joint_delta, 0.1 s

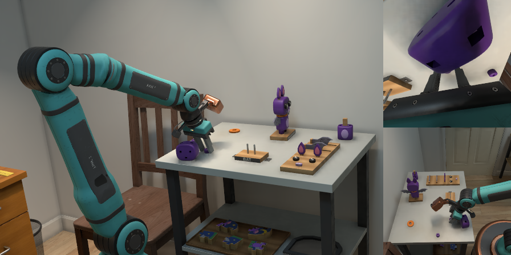R joints 23 -20 137 1 41 -1, 461 -170 18, 35 -14 -93, 39 92 0, 33. Camera -1239 -808 642, 89 36 -28, 35 -93 -10

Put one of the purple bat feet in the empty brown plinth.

R501500500501501498467
